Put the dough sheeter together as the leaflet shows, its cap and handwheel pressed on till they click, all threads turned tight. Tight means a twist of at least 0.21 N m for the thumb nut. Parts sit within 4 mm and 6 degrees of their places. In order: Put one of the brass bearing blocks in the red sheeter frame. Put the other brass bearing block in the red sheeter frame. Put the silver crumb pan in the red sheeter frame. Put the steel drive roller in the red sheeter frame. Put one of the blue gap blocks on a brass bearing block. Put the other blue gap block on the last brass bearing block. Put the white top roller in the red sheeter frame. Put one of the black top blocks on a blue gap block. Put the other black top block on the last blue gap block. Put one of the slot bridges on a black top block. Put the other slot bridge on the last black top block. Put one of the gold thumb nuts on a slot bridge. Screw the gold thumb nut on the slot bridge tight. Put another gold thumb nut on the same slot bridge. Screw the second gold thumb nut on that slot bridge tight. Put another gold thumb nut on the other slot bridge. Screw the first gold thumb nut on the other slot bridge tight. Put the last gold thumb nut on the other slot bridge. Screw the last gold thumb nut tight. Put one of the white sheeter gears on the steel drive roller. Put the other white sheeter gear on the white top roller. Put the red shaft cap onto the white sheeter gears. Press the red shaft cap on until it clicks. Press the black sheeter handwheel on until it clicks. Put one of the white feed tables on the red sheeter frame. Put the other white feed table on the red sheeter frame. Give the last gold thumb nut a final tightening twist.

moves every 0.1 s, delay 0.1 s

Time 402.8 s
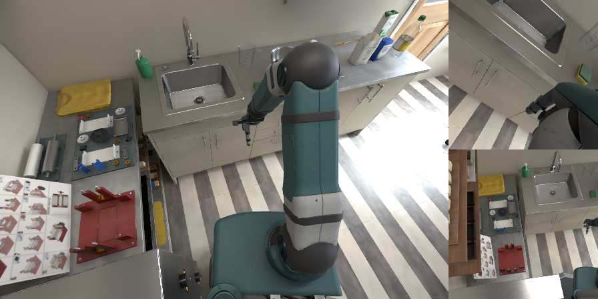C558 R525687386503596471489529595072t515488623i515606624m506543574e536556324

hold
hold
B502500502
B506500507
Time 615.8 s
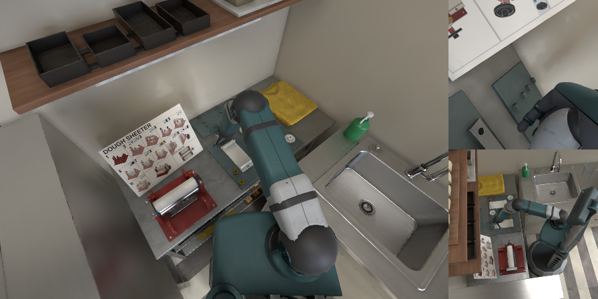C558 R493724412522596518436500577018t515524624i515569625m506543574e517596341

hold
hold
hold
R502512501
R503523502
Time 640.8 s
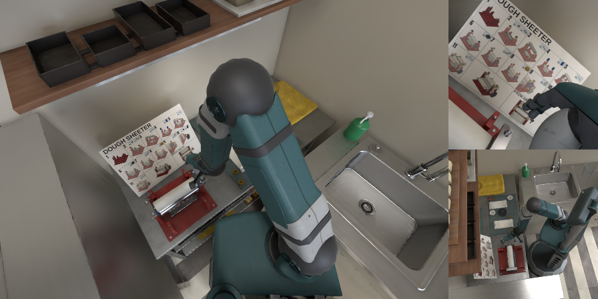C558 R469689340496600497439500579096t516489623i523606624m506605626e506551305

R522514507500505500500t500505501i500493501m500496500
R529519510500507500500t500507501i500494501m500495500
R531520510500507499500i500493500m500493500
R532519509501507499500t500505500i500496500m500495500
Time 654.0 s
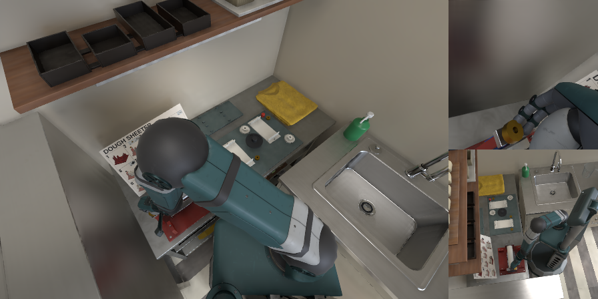C558 R431697302500600500407500536032t515525625i525574626m507570626e482559285

R481500488500496500500m500499500
R485500470500492500500
R500499472500494500500
R514499486t504505499
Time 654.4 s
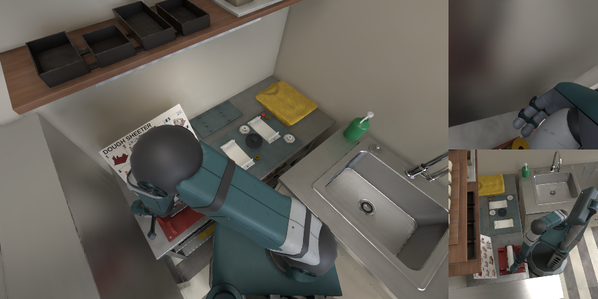C558 R425697296500600500405500530032t513522625i523569625m507569626e480561283

R520500512500504501500
R517501532500509501500
R503501530t500499500m499494498
R488501514
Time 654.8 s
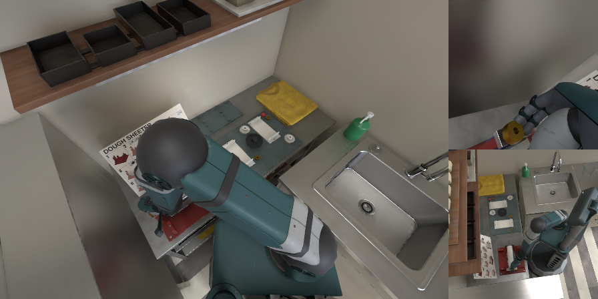C558 R431697302499600500407499537031t516526624i524573626m507570626e482560285

R481500489500496499500
R484500470500492499500
R500499471500494500500
R515499486500498501500t503505500
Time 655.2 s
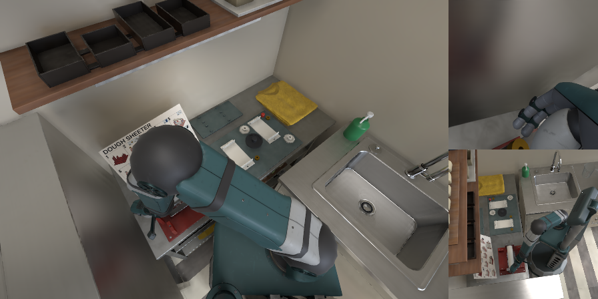C558 R425697296500600500405500530032t514522624i523569625m506569625e480561283

R521500512500504501500
R516501533500509500500t500501500
R502502530
R488501514
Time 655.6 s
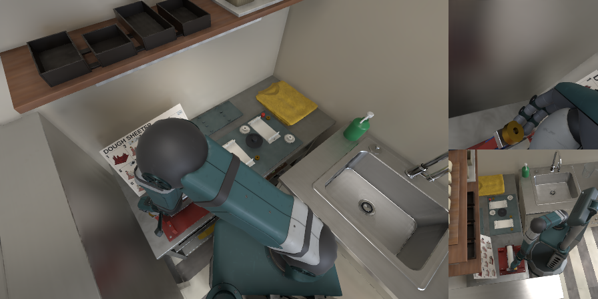C558 R431697302500600500407500537032t515525624i524573626m507570625e482560285

R481499489500496500500
R485500470500492500500
R500500471500494500500
R515499485t504505500
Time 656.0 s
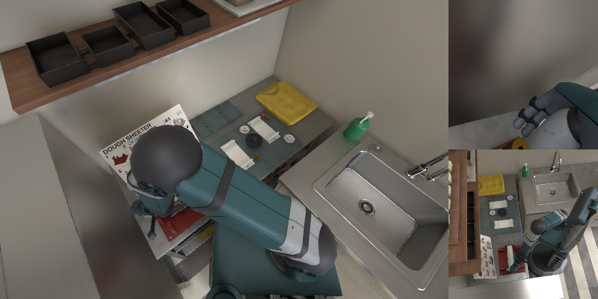C558 R425697296500600500405500530032t513522625i523569625m506569625e480561283

R520499512500504501500
R516500533500509500500
R502502530
R488501515t500499500
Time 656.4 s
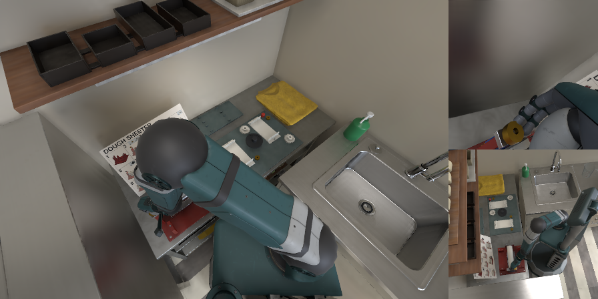C558 R431697302500600500407500537031t515525625i524573626m507570625e482560285

R481500489500496500500
R485500470500492500500
R500500471500494501500t503502500
R515499486500498501500t504505499
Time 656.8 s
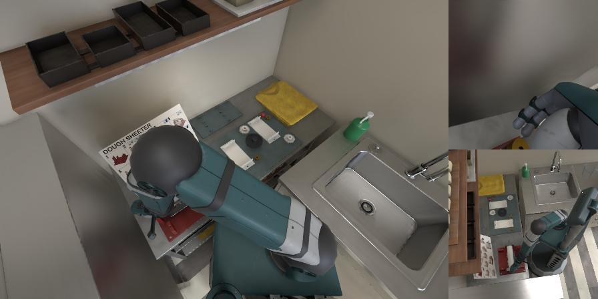C558 R425697296500600500405500530032t514522625i523569625m506569625e480561283

R521500512500504500500t501502499
R518500532500509500500
R513501527
R508501512500503499500i499494499
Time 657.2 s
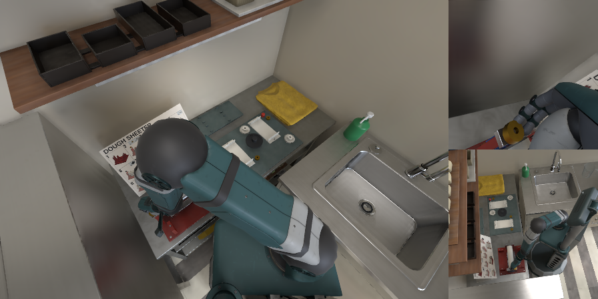C558 R432697301499600500407499537032t516525624i524574626m507570625e482560285

Ri499493499
Ri500494499
R500501501i500494499
R491500503i500494498
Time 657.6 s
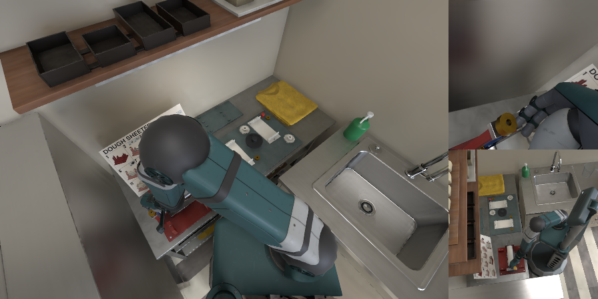C558 R432697303500600500407500538030t516525624i524571626m506569625e483560287

R481500501500498500500i500495499
R478500485500495500500i500498500
R484500469500492500500i500502501
R500499471500494501500t502502500
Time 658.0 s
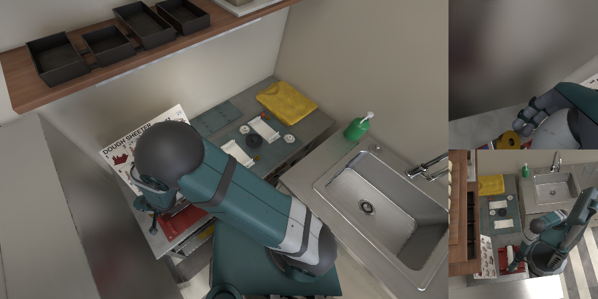C558 R426698299501600500406501533032t512521624i524566625m506569625e481561285

R515500485t503505500i500503500
R520500512500504500500
R516500533500508500500i500501500
R502501530499507499500
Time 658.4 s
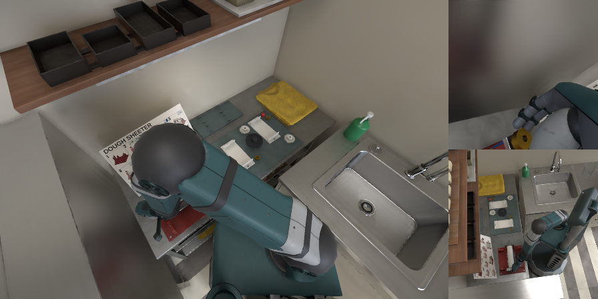C558 R430697298499600500406499533033t515525624i524571625m507574626e481560283

R488501514500502499500
R481500489500496500500
R485500470500492500500
R500499471500494501500
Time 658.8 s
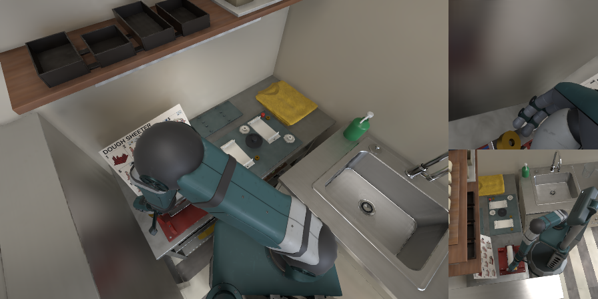C558 R426698299501600500406501533033t511521625i524569625m506569625e480561285

R515500485500498501500t504505500
R521500512500504500500
R516500533500509500500
R502501530
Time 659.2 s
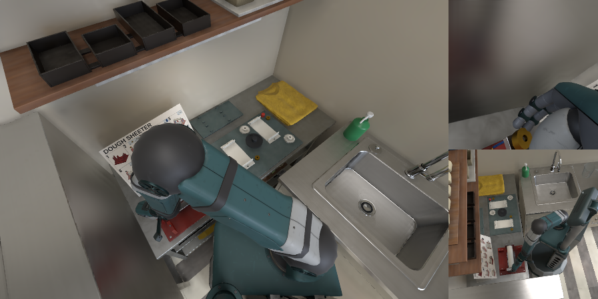C558 R430697298499600500406499533033t516525625i524572626m507574626e481560283

R487501514i499494499
R481500489500496500500t499499500
R485500470500492500500i500499500
R500500471500494500500
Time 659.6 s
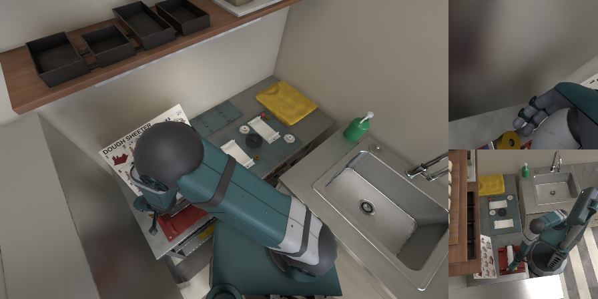C558 R425698299500600500406500533033t511521625i524568625m506569625e480562285

R515499485t505505499i500501500
R521500512500504500500t502502499
R516500533500509500500
R502501530
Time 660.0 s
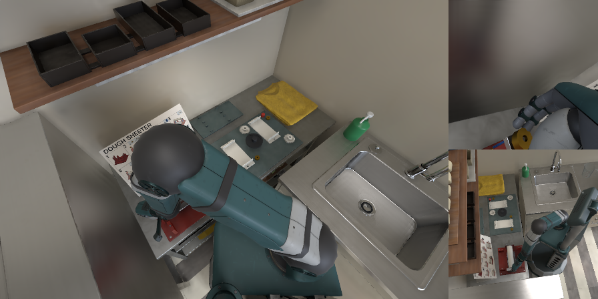C558 R430698298500600500406500533033t516525624i525571626m507574626e481560283

R488501514i499494499
R481500489500496500500t500500501
R485500470501492500500i500499500
R500500472501494501500
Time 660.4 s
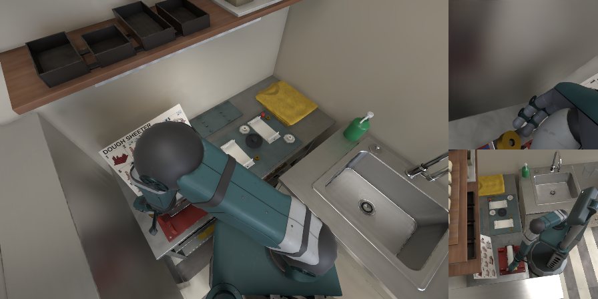C558 R426698299501600500406501533033t512521625i524568625m506569625e480562285

R515500486t503505499
R521500512500504500500
R516500532499509500500
R502501530499507499500
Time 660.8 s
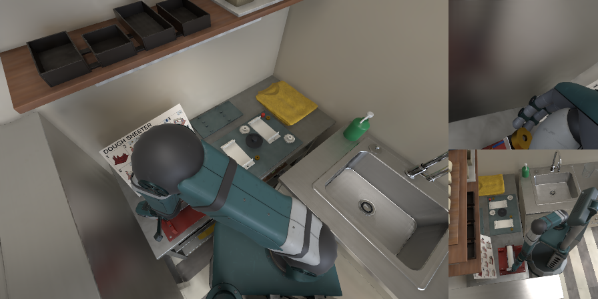C558 R430698298499600500406499533033t515525624i525571626m507574626e481560283

R487501514500502499500
R481500489500496500500
R485500470500492500500
R500499471500493500500
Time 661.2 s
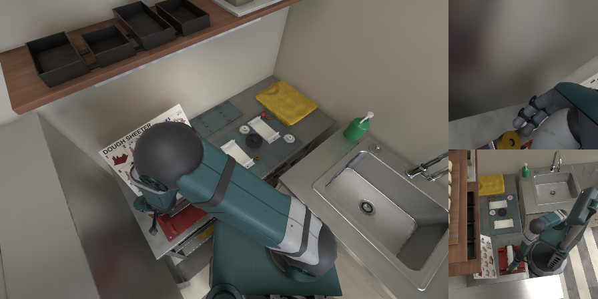C558 R426698299500600500406501533033t511521624i524569625m506569625e480562285

R515499485500498501500t504505500
R521500512500505501500
R516500533500509500500t500500501
R502501531t499500500
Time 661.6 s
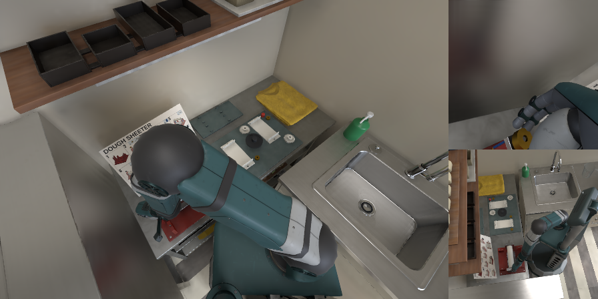C558 R430698298499600500406499534033t516525624i525571626m507575626e481560283

R487501514
R481500489500496500500i499497500
R485500470500492500500
R501500471500494500500t504501500
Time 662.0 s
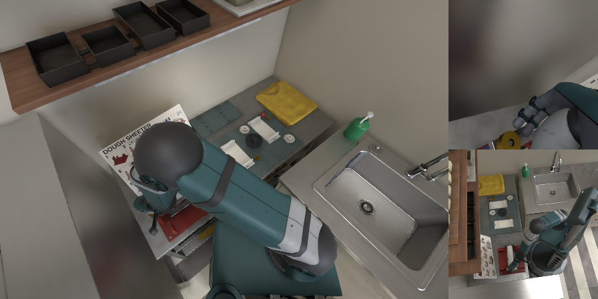C558 R425698299500600500406500533033t510521624i524568625m506569625e480562285

R515500486t505505500
R520500512500504500500t502502500i500501500
R518500532500509500500t500501500
R513501527500507500500
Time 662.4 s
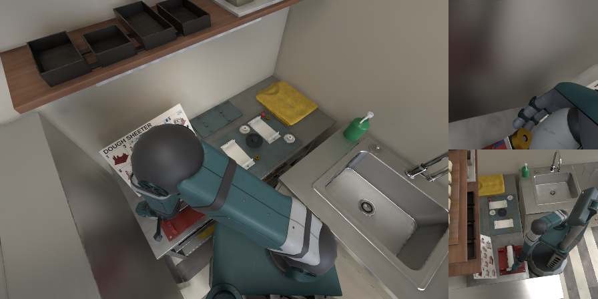C558 R430698298500600500406500533033t516525624i525571626m507575627e481560284

R508501513i498494499
R504500504i498492499
Ri499493499
R499500501
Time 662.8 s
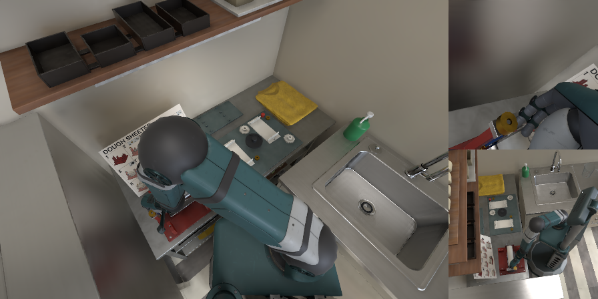C558 R432698303500600500407500537030t515525624i524571626m506569625e482561287

R490500503i500494498
R481500502500499500500
R479499485500495500500i500499500
R485500469500492500500i500503501
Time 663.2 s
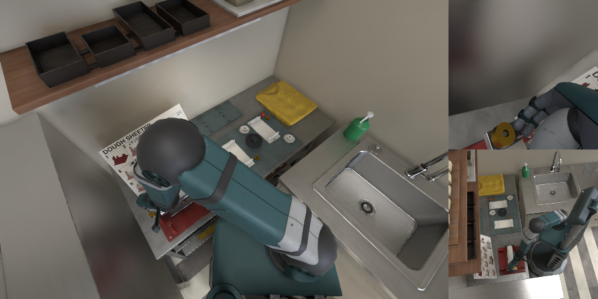C558 R427698303500600500407500536027t515525624i524565624m506569625e481562287

R501499470500494500500
R514499484t507505500
R520500512500505500500i500501500
R516500533500509500500t501501500
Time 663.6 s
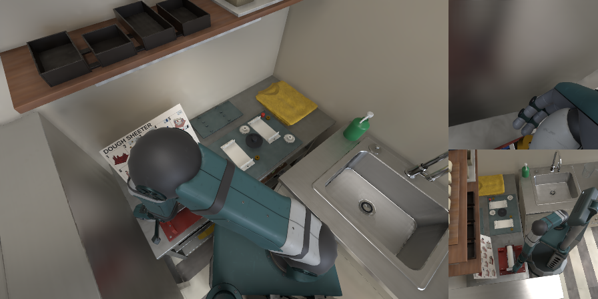C558 R429698295500600500405500530030t515525625i524568625m507572626e480561282

R503501531500507500500
R488501515500502500500t499500500
R481500489500496500500
R485500470500492500500
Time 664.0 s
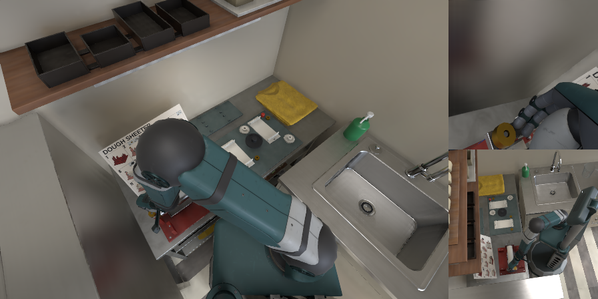C558 R427698302500600500407500536029t515525625i524569625m506569625e480562286

R500500471500494500500
R515499486t506505499
R521500512500504500500t502502499
R516500533500509500500
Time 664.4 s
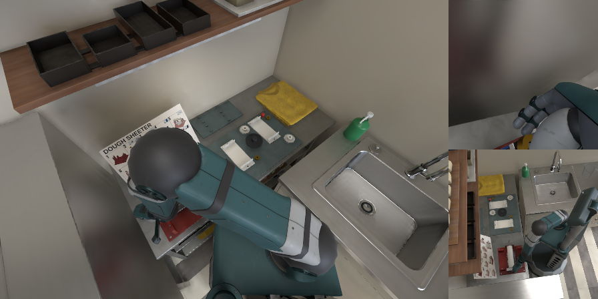C558 R429698295500600500405500530031t516525624i524569625m507572626e480561282

R502501531t499500500
R488501515m499496499
R481499489500496500500m500499500
R485500470500492500500
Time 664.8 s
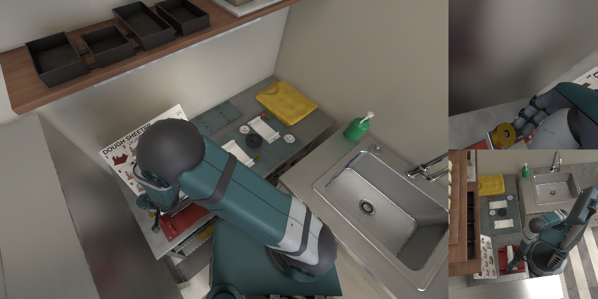C558 R427698302500600500407500536029t515525624i524569625m506569625e480562286

R500500471500494500500t503502500
R515499486t505506500
R521500512500504501500t502502500
R516500533500509501500
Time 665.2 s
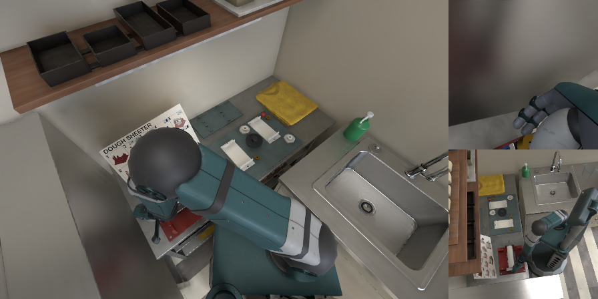C558 R429698295500600500405500530030t515525624i524569625m507572626e480561282

R502501530t500499500
R488500515m499496499
R481499490500496500500m500499500
R485500470500492500500
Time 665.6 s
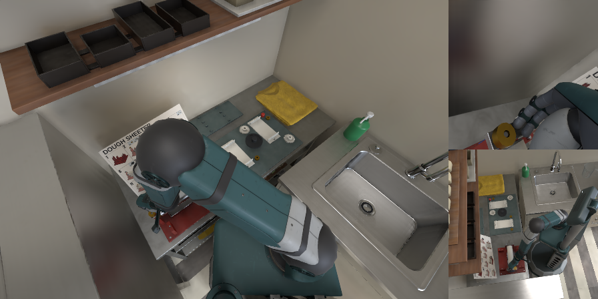C558 R427698302499600500407500536029t515524624i524569625m506568625e480562286

R500500471500494500500t502503500
R515500486t504506500m500501500
R521500512500504500500t501502500
R516500533500509500500
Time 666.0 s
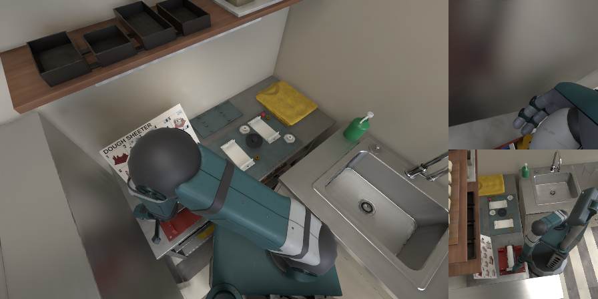C558 R429698295500600500405500530031t515525625i524569625m507573626e480561282

R502501530m499493498
R488501515m499495499
R481499490500496500500m500499500
R485500470500492500500
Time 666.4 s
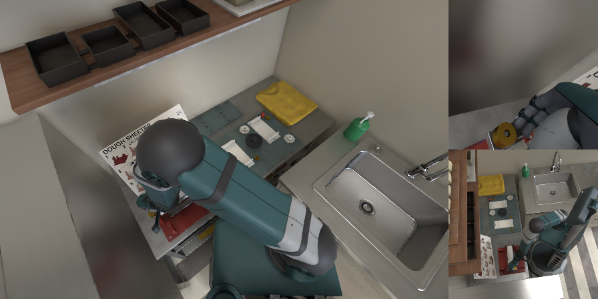C558 R427698302500600500407500536029t515525625i524569625m506568625e480562286

R500500471500494500500
R514499485t504505499
R521500512500504500500t501501500
R518500532500509500500
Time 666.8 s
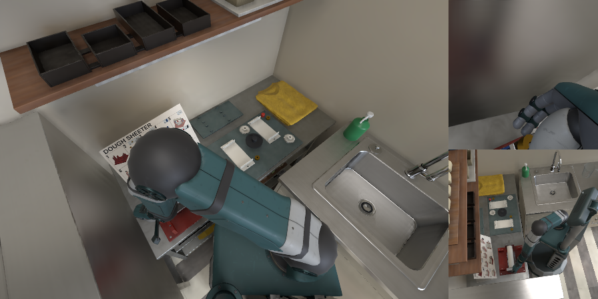C558 R429698294500600500405500530031t516525624i524569625m507572626e480561282

R513501527500507500500m499493498
Rm499494499
R504500504i499492499m500499500
Ri499493499
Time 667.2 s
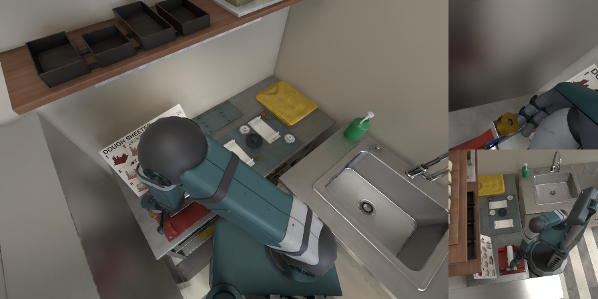C558 R432698302499600500407499537031t515524625i524573626m506568625e481561286

R500500501i499492499m500501500
R491499504i499492499
R481499502500499500500i499493499
R479499485500495500500i500498500
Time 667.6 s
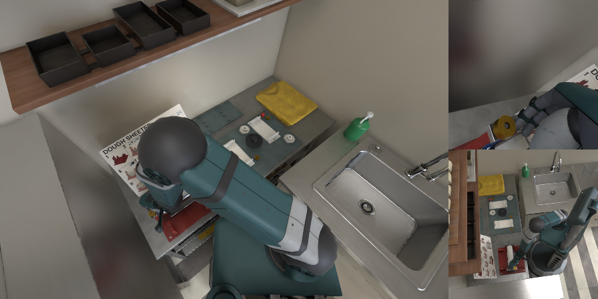C558 R429698304500600500407500537028t515524625i523566625m506569625e481561287

R485500469500492500500i501503500
R500499471500494500500
R514499484t504506499i500503500
R521500511500504500500t501502499
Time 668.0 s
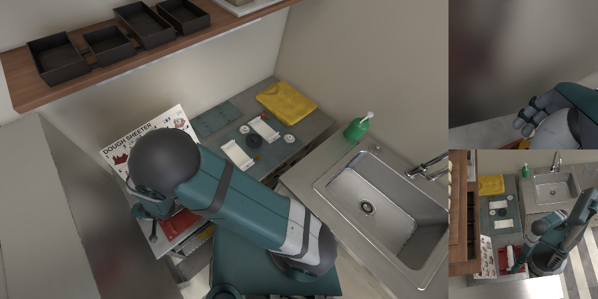C558 R427698294500600500404500529030t515524625i524568625m506569625e480561283

R516500533500509500500t500501500
R502501530m499493498
R488501515
R481500490500496500500i500497500m500499500
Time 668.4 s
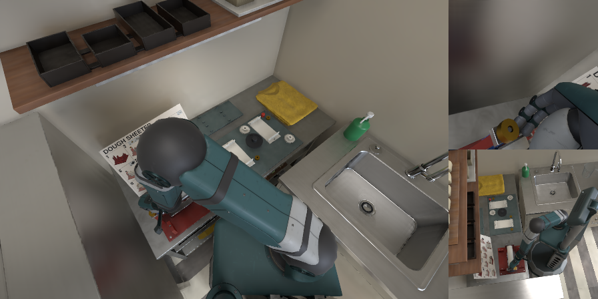C558 R429698303500600500407500536030t515525624i524570625m506569625e481561286

R485500470500492500500
R501500471500494501500
R515499486t507505499
R520500512500504500500t502502500
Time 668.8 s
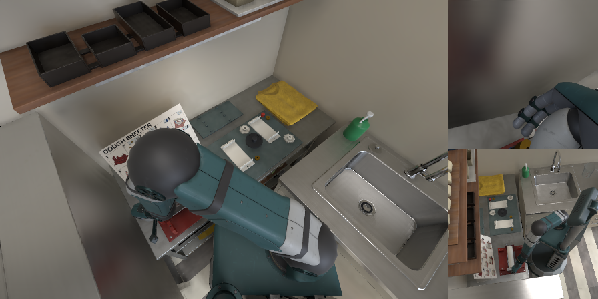C558 R427698294500600500404500529030t515524625i524568625m506569625e480562283

R516500533499509500500
R502501531t499500500
R488501516m499495499
R481499490500496500500i499497499m500499500
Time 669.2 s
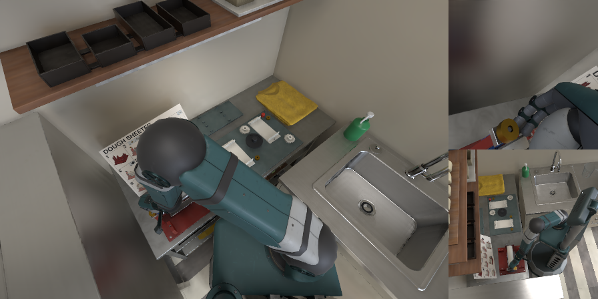C558 R429698303500600500407500537029t515525624i524570626m507569625e481561286

R485500470500492500500
R501500470500493500500t504501500
R515499485500498500500t508505500i500501500
R520500512500504500500t503502500
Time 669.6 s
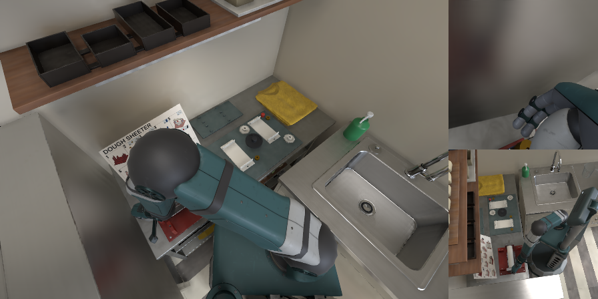C558 R427698294500600500404500529030t514524624i524568625m507568625e480562282

R516500533500509500500t500501500
R502501531m498493498
R488501516500502500500i498494500
R481499489500496500500m500499500
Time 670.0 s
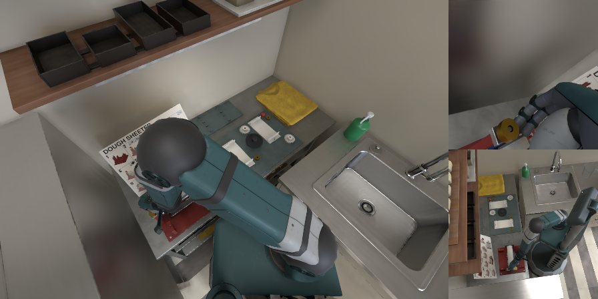C558 R429698303500600500407500536030t515525624i524570625m506569625e481561286

R485500469500492500500i500499500
R500500471
R515499486t506505500
R521500513500504500500t502502500
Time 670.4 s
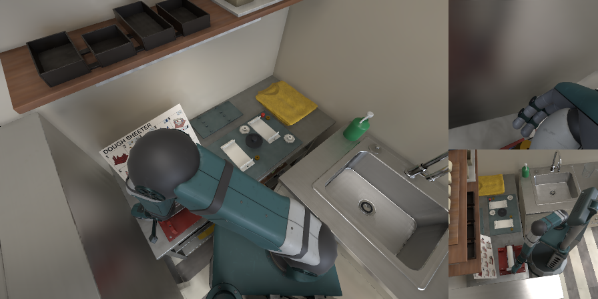C558 R427698294500600500404500529030t514524625i524568625m507568626e480562282

R516500533500508500500
R502501530500507500500m498493498
R488501515500502500500
R481500490500496500500
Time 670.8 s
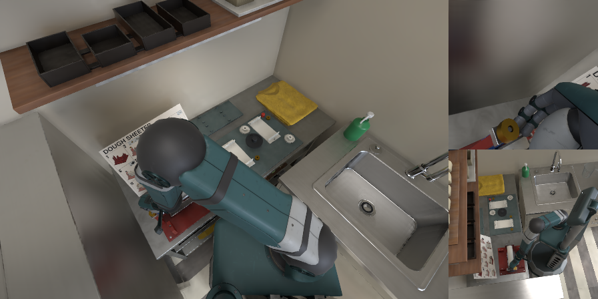C558 R429699303499600500407499537029t516525625i524570626m506569625e481561286

R485500470500492500500m500501500
R501499471500494500500
R515499485t506505499
R520500512500505500500
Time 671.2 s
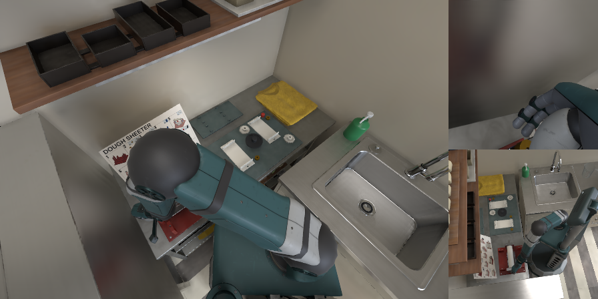C558 R427698294500600500404500529030t515524625i524569625m506569625e480562283

R516500533500509500500t500501500m500499500
R502501531t499500500
R488501516m500495499
R481500489500496500500m500499499
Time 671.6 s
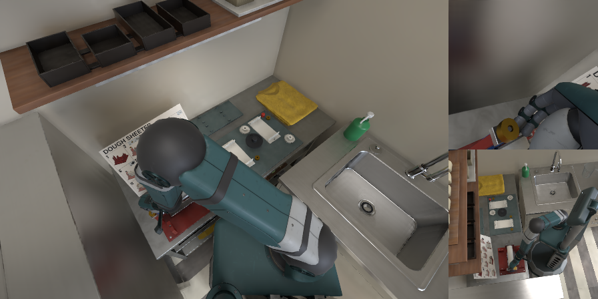C558 R429699303500600500407500536029t515525624i524570626m506569626e481561286

R485500469500492500500
R500499471500494500500t504501500m500501500
R514499486t507505500
R521500512500505500500t502502500
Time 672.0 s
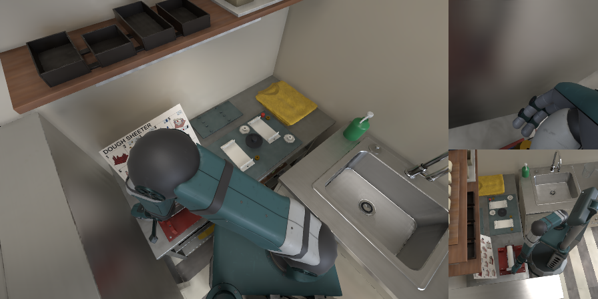C558 R427698294500600500404500529030t514524624i524569625m506569625e480562282

R519500533500509500500
R513501528500507500500m499493499
R508501513
Ri498492499
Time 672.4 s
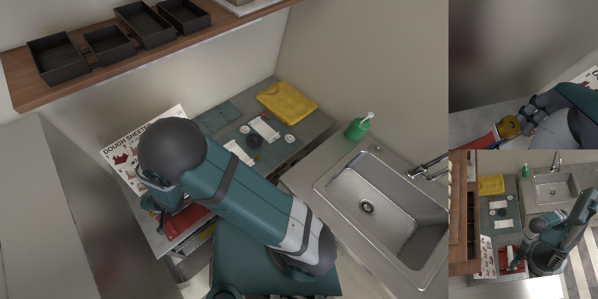C558 R432699302499600500407499537031t516525624i525573626m507569625e482561286

Ri499494499
R500500501t500499500i499494499m500501500
R495500503i499494499
R490499501500499499500t500498500i499496499m500502500
